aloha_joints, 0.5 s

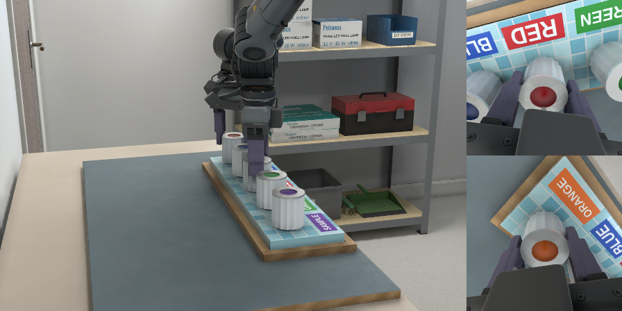R joints -14 -3 -66 82 54 -73 136, 140 69 97, 0 -1 -100, -83 56 0, 54. L joints 13 59 -85 110 -29 -49 -94, 138 261 96, -1 0 -100, 40 92 0, 54. Torso joints 747. Base. Camera 467 1410 474, -23 -93 -29, -97 24 -1
[0.232, 1.023, -1.476, 1.928, -0.503, -0.855, -1.644, 0.57, -0.243, -0.051, -1.147, 1.439, 0.946, -1.271, 2.376, 0.57, 0.747, 0.000, 0.000, 0.000]

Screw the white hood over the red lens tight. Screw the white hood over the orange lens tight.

[0.270, 1.019, -1.513, 1.927, -0.511, -0.850, -1.813, 0.52, -0.321, -0.143, -1.037, 1.409, 1.074, -1.167, 2.593, 0.50, 0.747, 0.000, 0.000, 0.000]
